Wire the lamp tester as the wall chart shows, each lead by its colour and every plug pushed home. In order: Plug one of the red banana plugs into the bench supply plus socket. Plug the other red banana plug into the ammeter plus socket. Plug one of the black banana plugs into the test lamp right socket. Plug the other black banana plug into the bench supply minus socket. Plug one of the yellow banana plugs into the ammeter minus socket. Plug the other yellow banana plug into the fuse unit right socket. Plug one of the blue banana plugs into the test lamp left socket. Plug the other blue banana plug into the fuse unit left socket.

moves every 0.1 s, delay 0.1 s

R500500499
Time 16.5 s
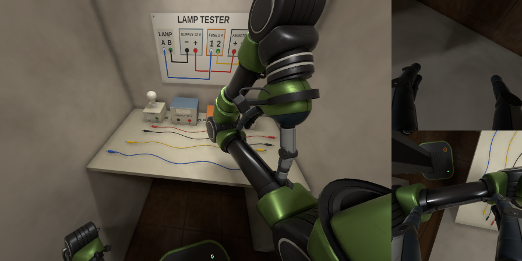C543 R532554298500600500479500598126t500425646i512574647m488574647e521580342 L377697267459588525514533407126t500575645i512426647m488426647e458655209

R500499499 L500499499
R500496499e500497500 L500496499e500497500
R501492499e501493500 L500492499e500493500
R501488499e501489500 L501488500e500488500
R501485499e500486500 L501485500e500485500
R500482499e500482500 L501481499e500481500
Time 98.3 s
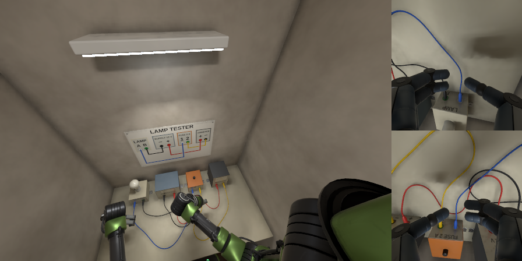C543 R496715314502599513406506465025t500479630i512521631m488520630e549659251 L401715294518598507402519489024t500521630i512480631m488480630e446657214

hold
hold
hold
R501500499
hold
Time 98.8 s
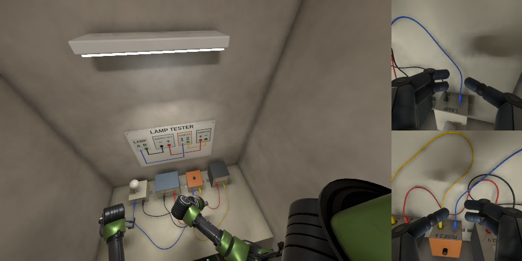C543 R497715312501599512407505465025t500479630i512521631m488520630e550659249 L402715292519598506402519489024t500521630i512480631m488480630e446657213

L501499498
R501499498
hold
hold
hold
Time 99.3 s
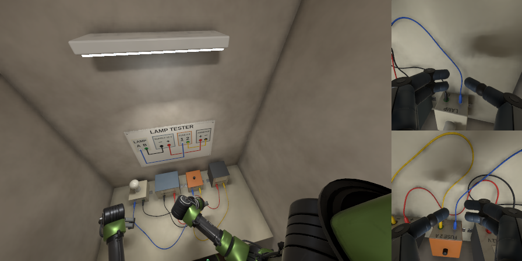C543 R497715312501599512407505465025t500479630i512521631m488520630e550659249 L402715292519598506402519489024t500521630i512480631m488480630e446657213

hold
hold
hold
hold
hold
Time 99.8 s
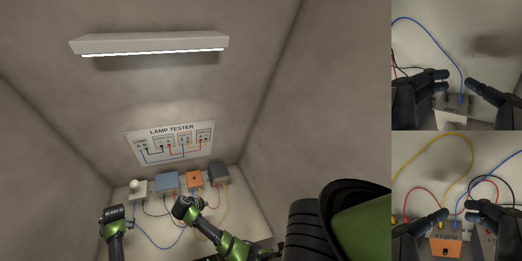C543 R497715312501599512407505465025t500479630i512521631m488520630e550659249 L402715292519598506402519489024t500521630i512480631m488480630e446657213

hold
hold
hold
hold
hold
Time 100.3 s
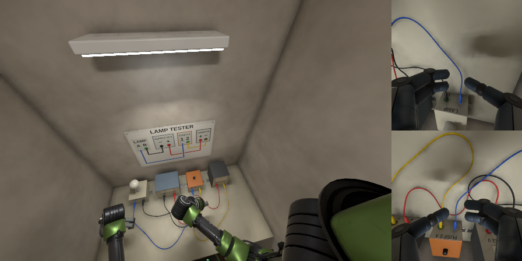C543 R497715312501599512407505465025t500479630i512521631m488520630e550659249 L402715292519598506402519489024t500521630i512480631m488480630e446657213

done
